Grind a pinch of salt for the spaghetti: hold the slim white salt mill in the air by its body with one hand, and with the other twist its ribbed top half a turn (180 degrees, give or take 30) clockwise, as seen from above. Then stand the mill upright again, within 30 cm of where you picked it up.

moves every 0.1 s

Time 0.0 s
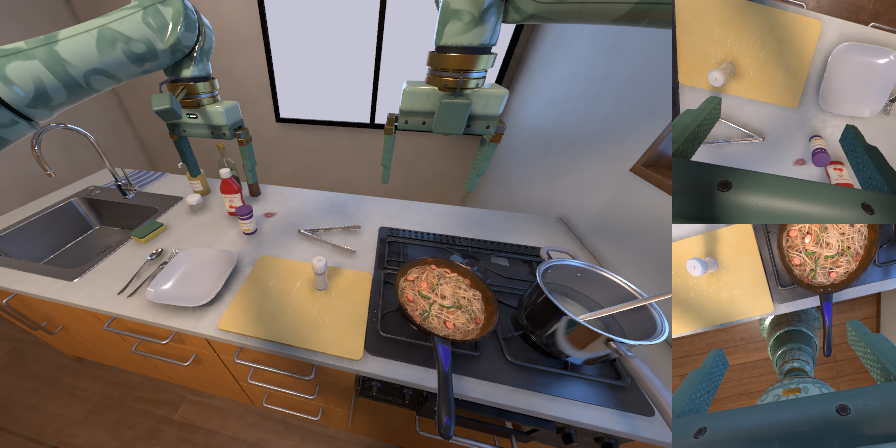C540 R535546328500600501598500481110e586500276 L449555349500600501402500519110e400522300

R500500499 L500500499
L502503498499498498500
L504509497498495496500
R500499500 L507518496496490493500
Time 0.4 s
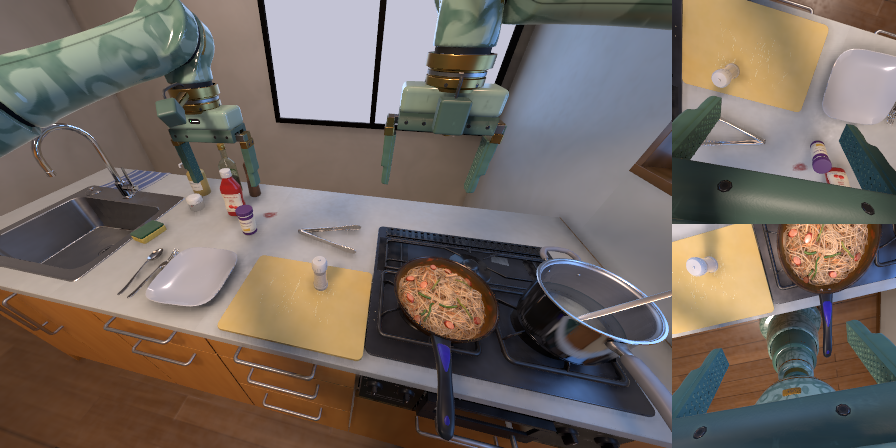C540 R535546328500600501598500481110e586500276 L451558348505600499401505514110e399524300

L510527494494484489500
L513534492493480485500
L515537492493479484500
L516538492492478483500
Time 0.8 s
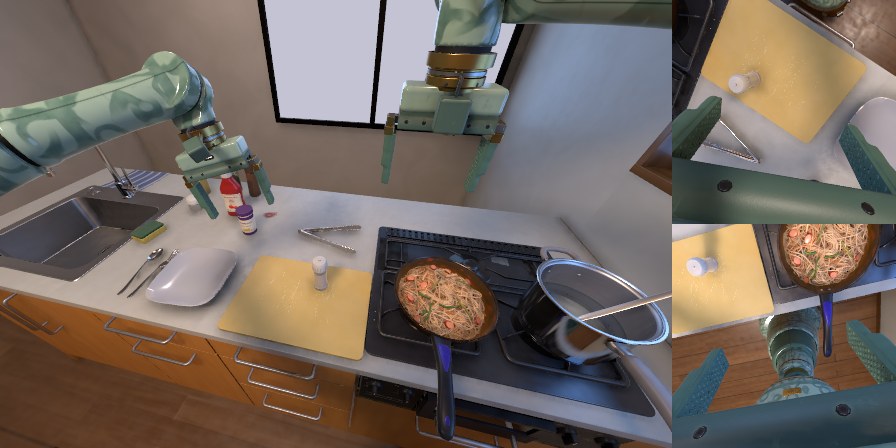C540 R535546328500600501598500481110e586500276 L457573346527596493405525484110e394533298

L516537492492477482500
L515536493491477482500
L515535494492477483500
L514534494492477483500
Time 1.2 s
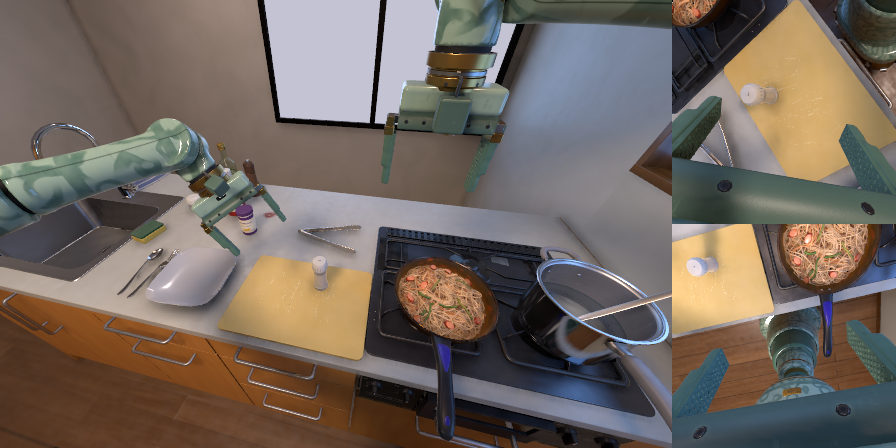C540 R535546328500600501598500481110e586500276 L463589343553585495425543450110e387544292

L514533494492478483500
L514532496492477482500
L513531497492477483500
L512530498492477483500
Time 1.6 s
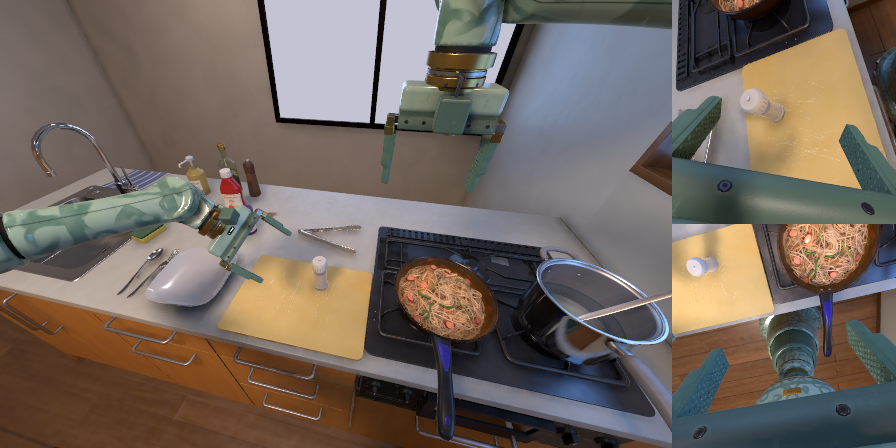C540 R535546328500600501598500481110e586500276 L469603342572569506459550424110e382552286

L512529499492477483500
L512528500492477483500
L512527501492478483500
L511525503492478483500
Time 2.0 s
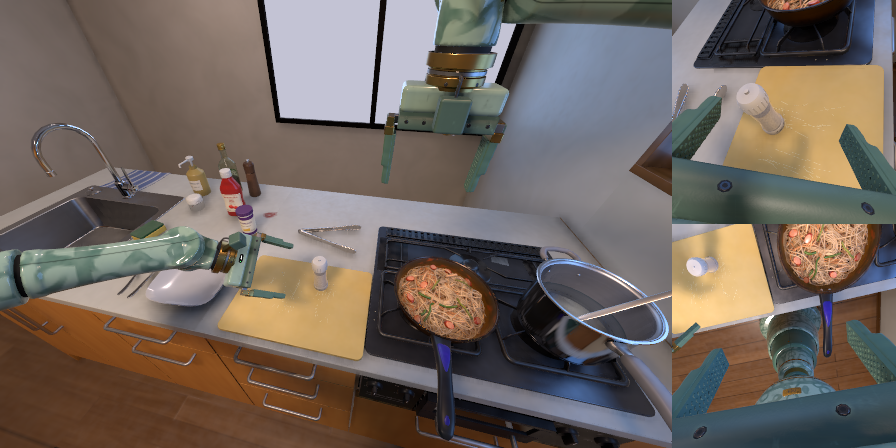C540 R535546328500600501598500481110e586500276 L474615343583551525499545411110e380559282

L511524504492477483500
L511522505493477483500
L510522506492477483500
L509520507492477483500
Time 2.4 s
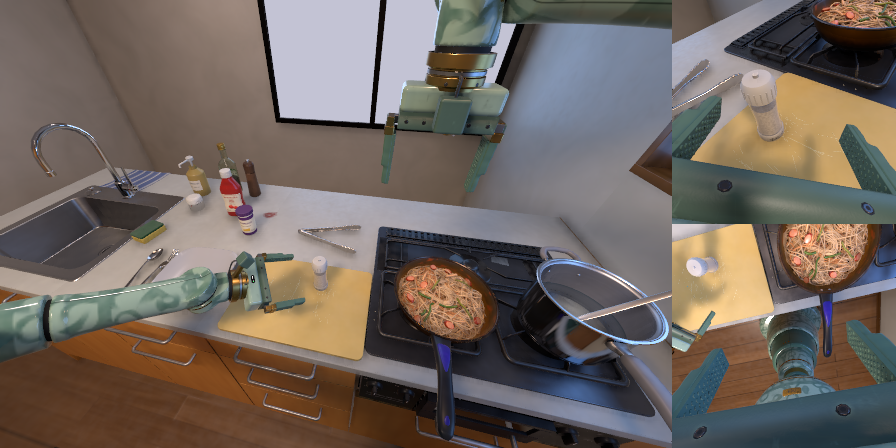C540 R535546328500600501598500481110e586500276 L479624345581534547538529412110e382574277

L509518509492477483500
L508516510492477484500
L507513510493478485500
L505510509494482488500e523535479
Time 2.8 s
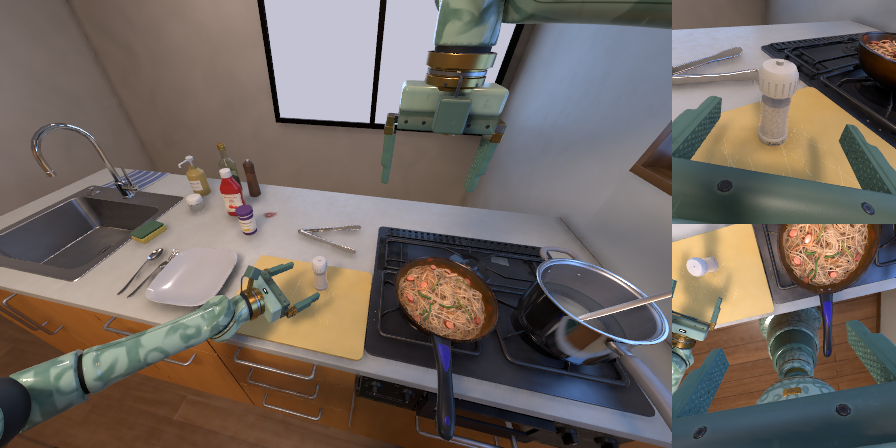C540 R535546328500600501598500481110e586500276 L482631349570523568569507428110e391595265

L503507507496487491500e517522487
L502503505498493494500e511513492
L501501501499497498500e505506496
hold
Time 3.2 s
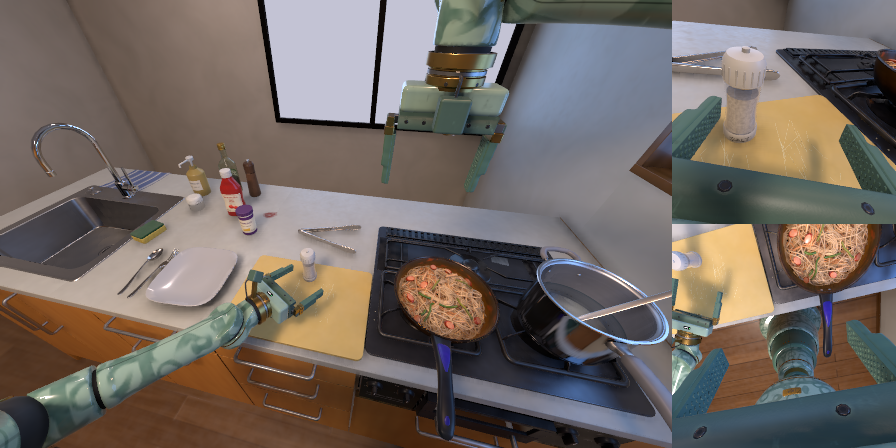C540 R535546328500600501598500481110e586500276 L482632351564521574575500434110e396601262

hold
hold
hold
L497502504
L493506510
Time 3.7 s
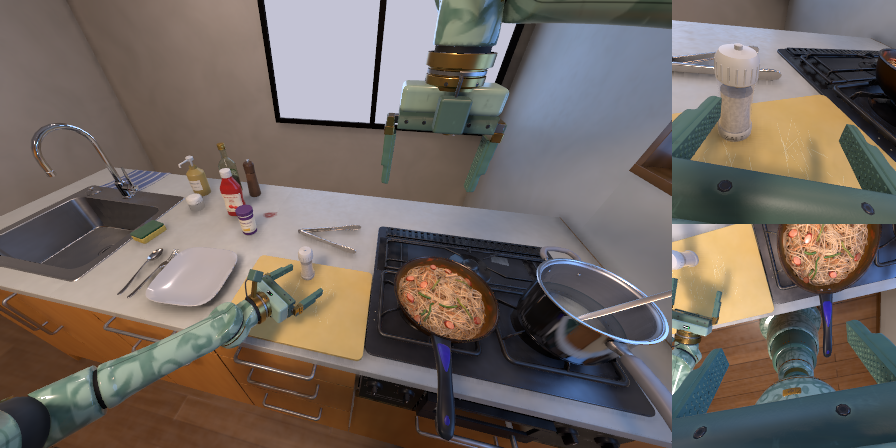C540 R535545328500600501598500481110e586500276 L481633352564521574575500434110e396602262

L490510520
L489513528
L496514533
L504512535
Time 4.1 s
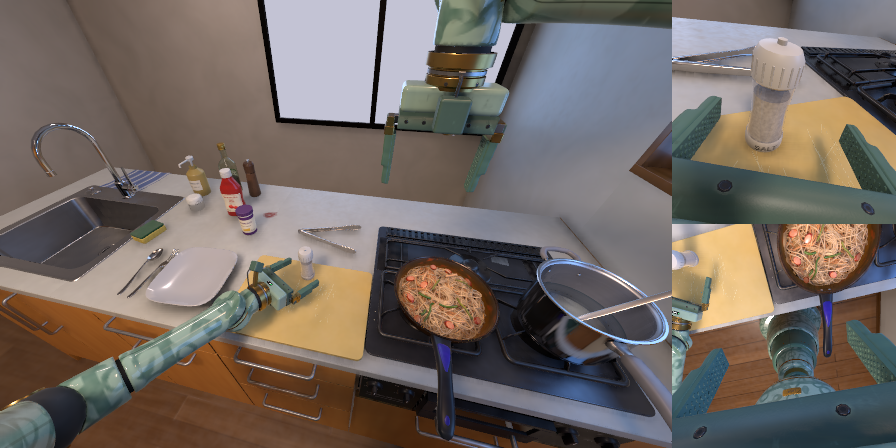C540 R535545328500600501598500481110e586500276 L479638365565521573575500434110e403605265

L509508529
L511505521500500500476
L510503514
L508501510
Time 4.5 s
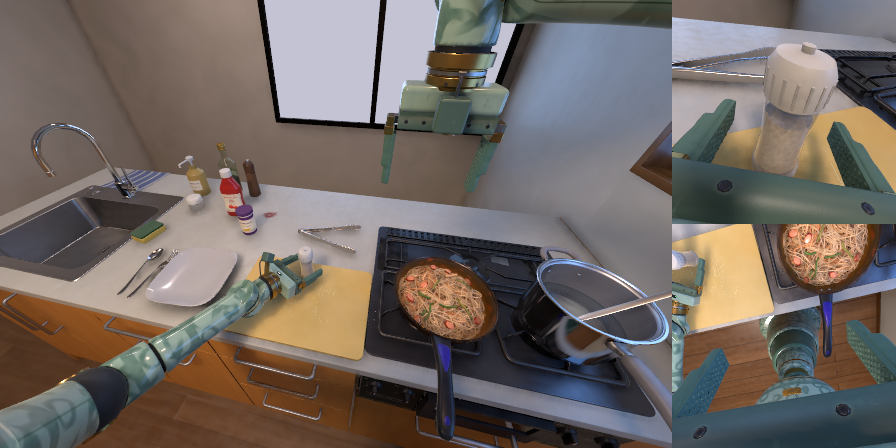C540 R535545328500600501598500481110e586500276 L483641374565520573575500434086e412607273

L504500506
hold
hold
L500499499
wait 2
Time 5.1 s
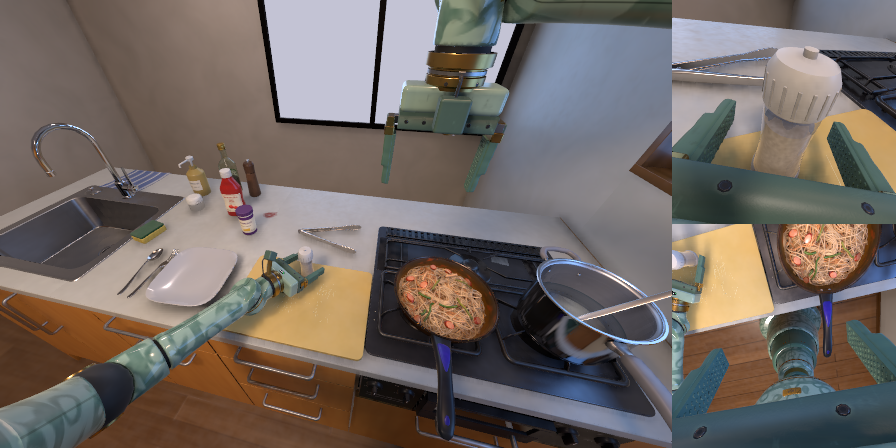C540 R535546328500600501598500481110e586500276 L484641374565521573575500434086e413607274

hold
R500500499500500500462 L500500500500500500460
L500500500500500500460
L500499500500500500460
L500499499500499500460
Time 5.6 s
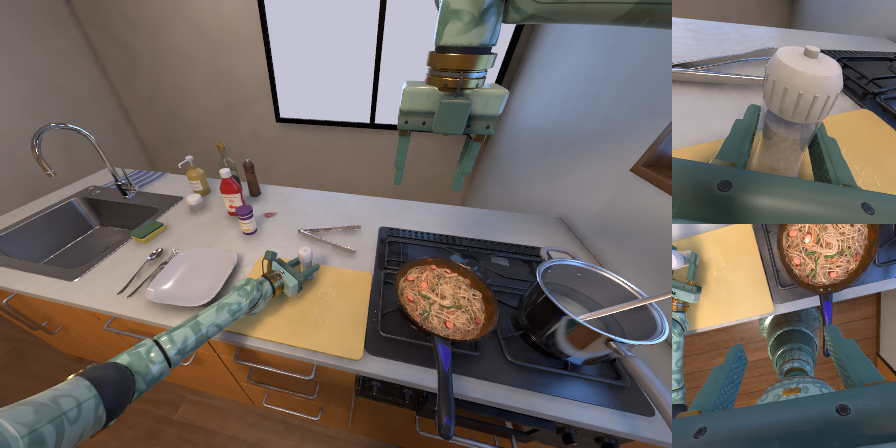C540 R535546328500600501598500481072e586500276 L484641375565521573575500434038e413607274

L500499499500500500463
L500499499500500500500
R503501500500501500500 L500495500
R509505502500503500500 L501487500
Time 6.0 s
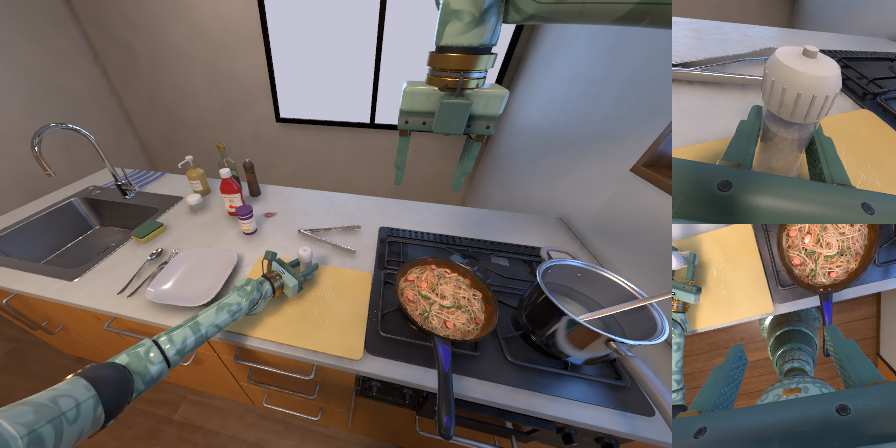C540 R536546328500600501598500480072e587500276 L484640374564521574575500434038e413606274

R519512504500506500500 L505476498
R530519506500508500500 L510466496
R537524507500511500500 L519461493
R541527508500513500500 L529460489
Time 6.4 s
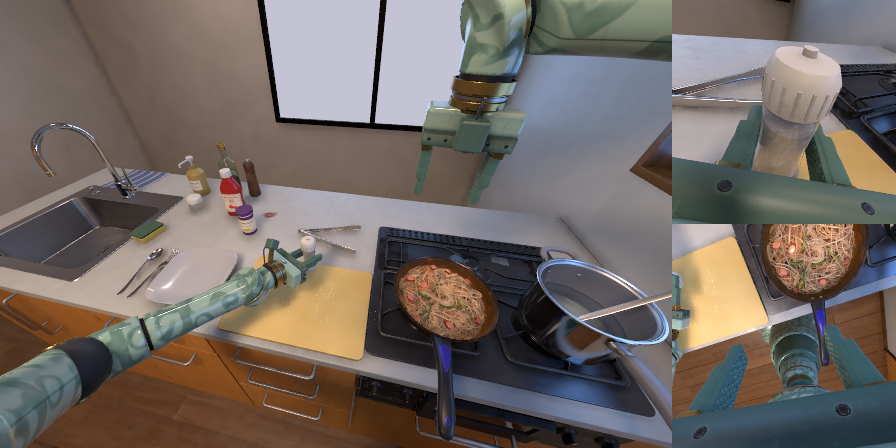C540 R547553331500600501595501468072e595504276 L488627373564521574575500434038e404596281

R543529509500515499500 L536462485
R542531509500517499500 L541467483
R536529508500517500500 L545472482500501500500
R527525505500516500500 L547475482
